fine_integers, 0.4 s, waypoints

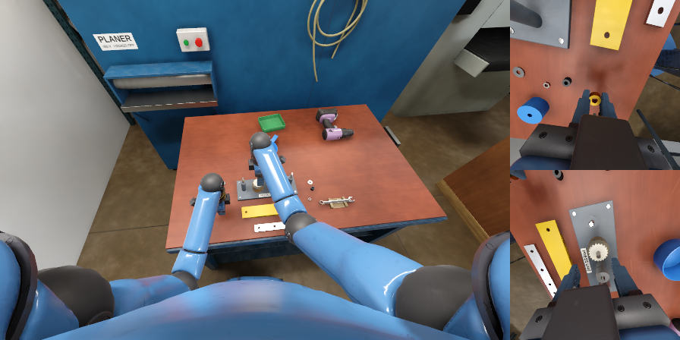R 564 -20 129, -1 -1 -100, 99 11 -1, 59. L 433 146 67, 0 0 -100, -99 -11 0, 21. Base. Head 0 55. Camera 103 1 845, 57 0 -82, 0 -100 0
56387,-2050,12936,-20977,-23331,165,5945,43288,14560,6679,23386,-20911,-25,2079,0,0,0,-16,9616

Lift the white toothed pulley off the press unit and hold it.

57225,-1558,7368,-21012,-23369,93,6245,43229,14563,1760,23397,-20927,-30,0,-3,12,5,-25,9616
